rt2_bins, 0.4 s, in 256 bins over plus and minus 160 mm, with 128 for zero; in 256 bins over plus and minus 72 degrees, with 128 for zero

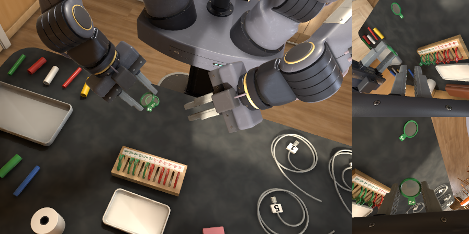R 463 -68 129, -17 54 -83, -83 37 41, 37. L 494 49 183, 7 -67 -74, 63 60 -49, 12. Camera 815 85 659, -52 -11 -84, -32 94 7

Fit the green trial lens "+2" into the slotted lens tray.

0 159 98 142 165 97 159 188 129 60 137 142 147 188 228
